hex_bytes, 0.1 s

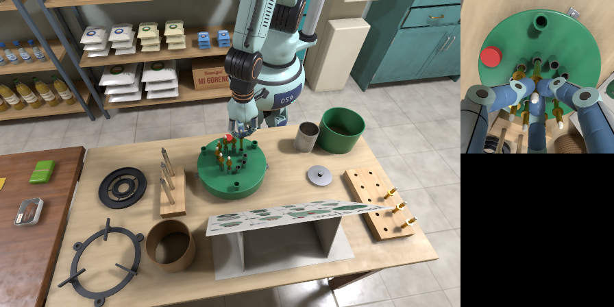R 31 587 532, 1 100 0, 15 0 -99, 4, tips 0 -11 146, 7 4 146, -9 5 146. Base. Camera 766, -1 80 61, 100 1 0

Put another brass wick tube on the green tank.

800800800800800800FD1800800800800800800800800800800800800
